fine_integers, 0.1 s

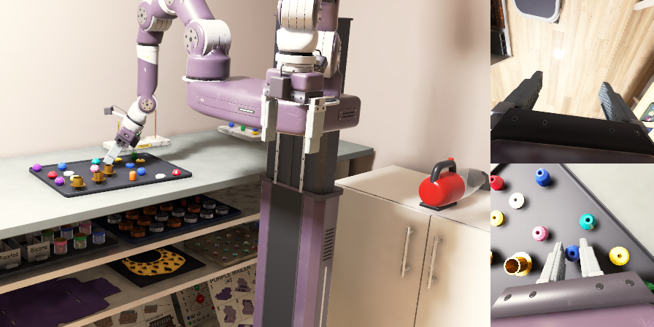R 144 -561 34, 44 -31 -85, -59 -81 -1, 27. L 324 364 309, 0 0 -100, 0 100 0, 94. Base. Camera 1077 1025 534, -67 -69 -26, -72 69 5
14410,-56144,3370,27287,-8874,7941,2668,32405,36372,30880,0,-31403,-2,9400,0,0,0

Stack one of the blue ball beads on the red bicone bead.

13466,-56886,6378,26883,-9662,7818,1669,32406,36390,30878,-1,-31406,18,9400,9,7,6
